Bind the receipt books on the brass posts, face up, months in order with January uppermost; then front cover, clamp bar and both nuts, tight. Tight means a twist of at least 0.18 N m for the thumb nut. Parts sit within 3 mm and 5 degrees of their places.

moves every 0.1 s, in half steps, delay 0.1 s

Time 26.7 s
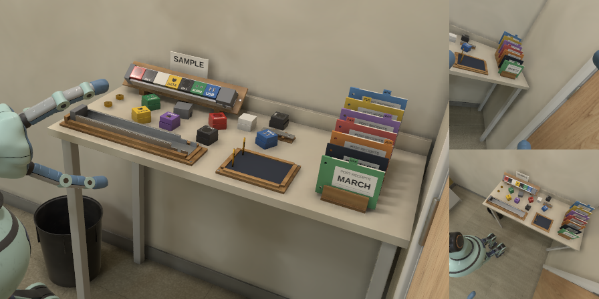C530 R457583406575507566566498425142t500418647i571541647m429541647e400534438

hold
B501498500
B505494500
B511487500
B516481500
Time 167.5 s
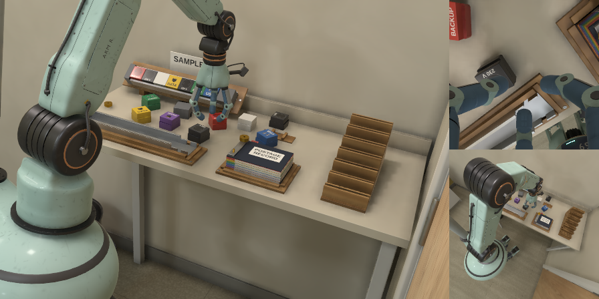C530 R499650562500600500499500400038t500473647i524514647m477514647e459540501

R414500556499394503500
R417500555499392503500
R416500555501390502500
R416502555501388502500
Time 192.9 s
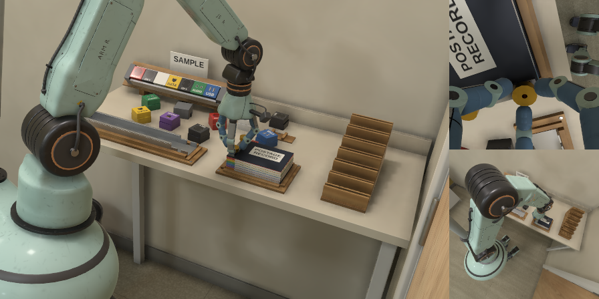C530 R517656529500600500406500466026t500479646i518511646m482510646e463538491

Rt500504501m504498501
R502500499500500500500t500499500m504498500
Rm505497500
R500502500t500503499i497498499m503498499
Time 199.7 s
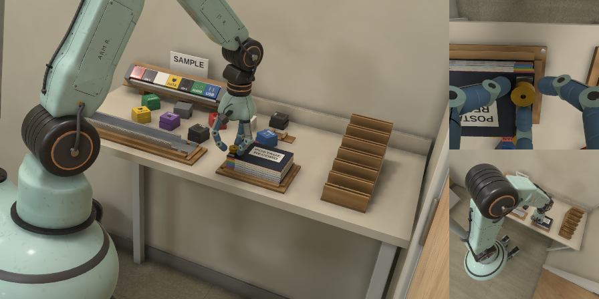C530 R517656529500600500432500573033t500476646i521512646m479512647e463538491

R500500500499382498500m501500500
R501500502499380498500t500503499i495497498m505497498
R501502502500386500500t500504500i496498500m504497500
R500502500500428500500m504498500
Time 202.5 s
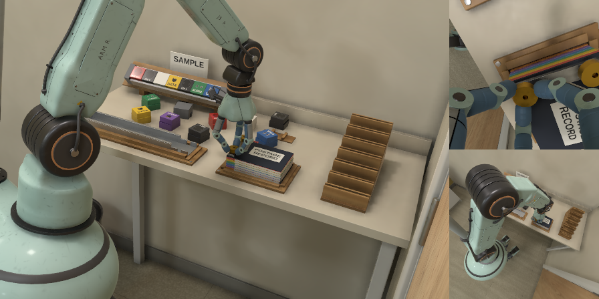C530 R517657528500600500599500514019t500483646i516511646m485507646e463538491

R498500505502622499500
R498500507502622499500
R500498506503618501500i490490494
R499500504503620501500
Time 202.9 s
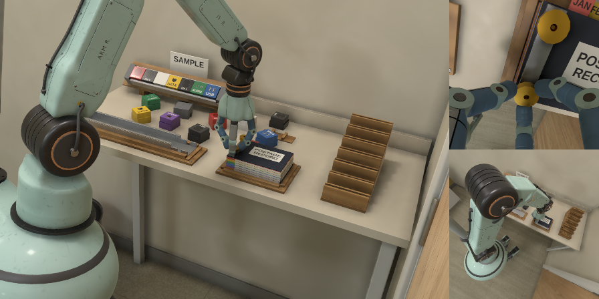C530 R516657529500600500573500431019t500484646i517511646m486508646e463538491

R501500504500620500500
R501498504500620500500
R501498504500622500500
R503500501500622500500i487491493m514491492
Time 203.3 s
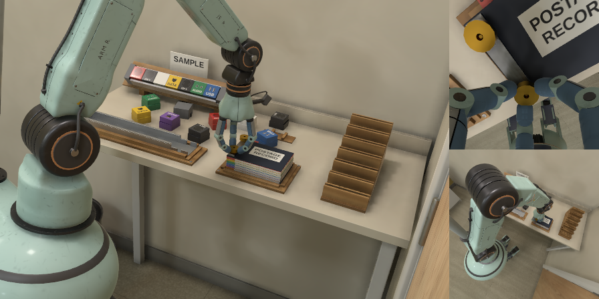C530 R516657529500600500492500400019t500483646i518510646m487508646e463538491

R502500499500612500500
R502498499500570500500
R502498499500524500500
Rt499509496i489493495m511493494
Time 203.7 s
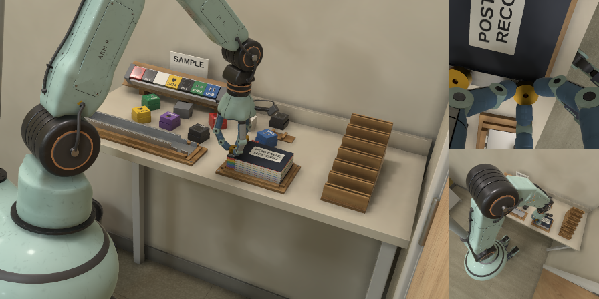C530 R517657529500600500433500425019t500483646i518509646m487508646e463538491

R500500500t499507497i492494496m509494495
Rt500505498i494496497m507496496
Rt500502499i498498499m503498499
R500500500500494500500t500499500i501500500m499500500
R502498499500454500500t500497500i502501500m497501500
R501498497500410500500t500496500i503502500m496502500
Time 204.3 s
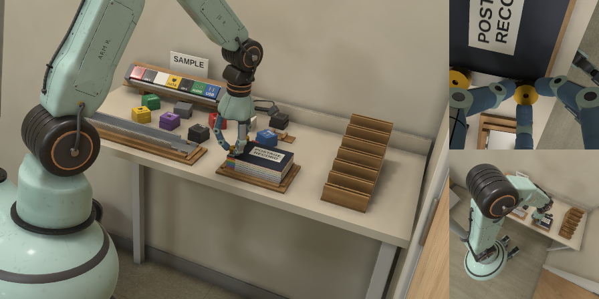C530 R517657529500600500434500425022t500481646i519510646m486508646e463538491

R501500497500390500500
R499500498500388500500i500500499
R500500500500386500500t500499500i499500500m497502500
R498500501500386500500t500499500m497502500
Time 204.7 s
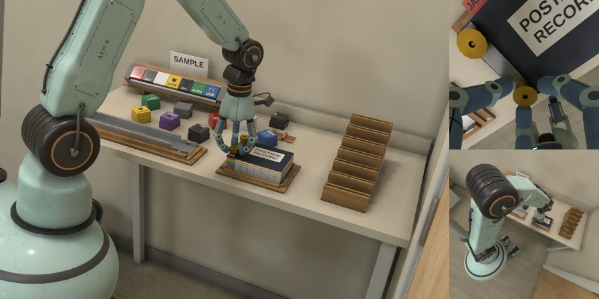C530 R517656529500600500503500400029t500478646i521512646m482510646e463538491

R498500501500388500500t500498500i500500501
R499500498500386500500
R499500498500386500500i500501500m499501500
R500500500500386500500
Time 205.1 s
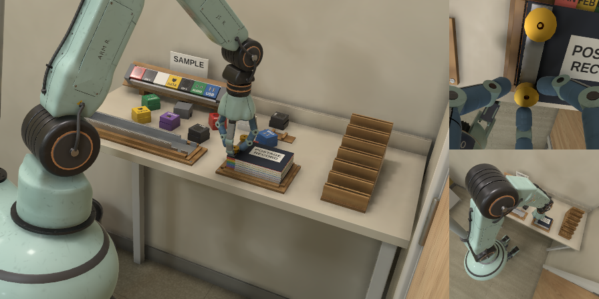C530 R517656529500600500577500436032t500476646i521512647m480512646e463538491

R500500500500388500500
R500500500500388500500
R499500498500386500500i501500500
R501500497500384500500
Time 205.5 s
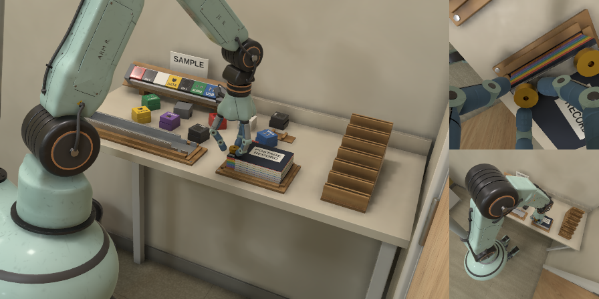C530 R517656529500600500599500516033t500476646i521512646m479512646e463538491

R502500499499384498500
R500500500499388498500
R500500500498388501500
R500500500498388501500
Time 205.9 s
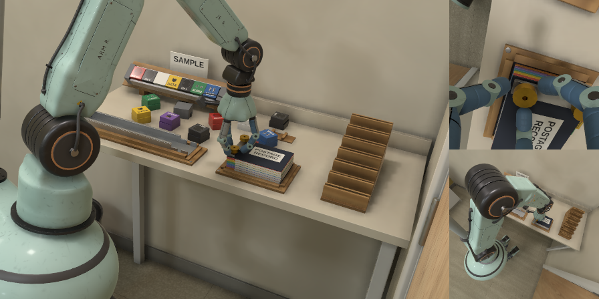C530 R517656529500600500552500585033t500476646i521512646m479512646e463537491

R502500499500386500500
R502500499500386500500
R500500500499386498500
R501500502499386498500
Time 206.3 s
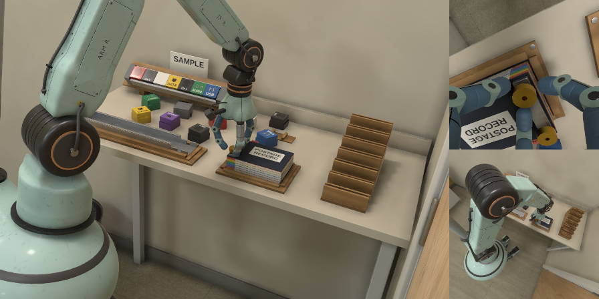C530 R517656528500600500470500596033t500476646i521512646m479512646e463538491

R501500502500386500500
R500500500498386501500
R500500500498386501500t500504499i495497498m505497498
R501502502500394500500t500504500i496498500m504498500
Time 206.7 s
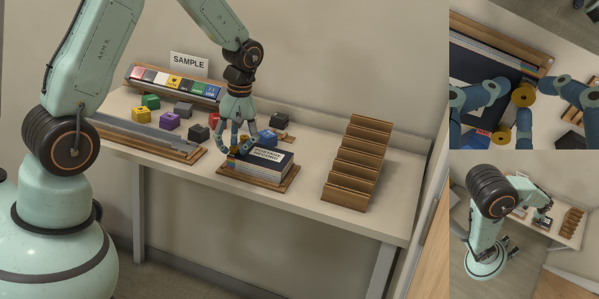C530 R517656529500600500409500540033t500476646i521512646m479512646e463538491

R501502502500434500500
Rt500503501i498499501m502499501
Rt500504500i497498500m503498500
R500500500502500499500t500499500i496498500m504498500
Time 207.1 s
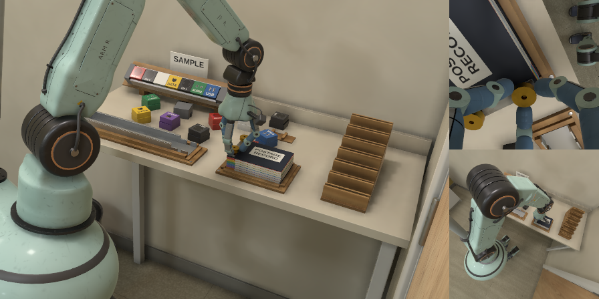C530 R517657529500600500400500491025t500480646i518510646m483510646e464538491

Rt500499500i498499500m504497500
R499500498500500500500t500507498i493496497m506496497
R500500500t500513495i486492492m514492492
R500500500500508500500t500515493i483490490m517491489
